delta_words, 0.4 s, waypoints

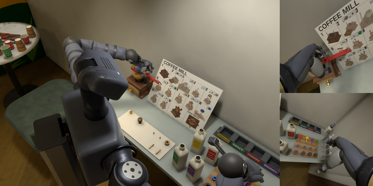R 336 799 385, 0 100 0, 91 0 41, 96, tips 15 -12 123, 21 106 124, 4 106 125, -13 107 122, -28 104 102. L 34 949 1134, 6 100 -6, -68 0 -73, 8, tips 18 -30 107, 19 -62 108, 6 -45 62, -10 -43 56, -22 -41 51. Base. Camera 1939, -1 70 72, 100 1 0

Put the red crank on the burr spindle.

R right 0 L left 40 up 27 away 71 tipnear 1 cw 1 tipright 1 close 8t502486493i502515492m500500500r500500500l500500500
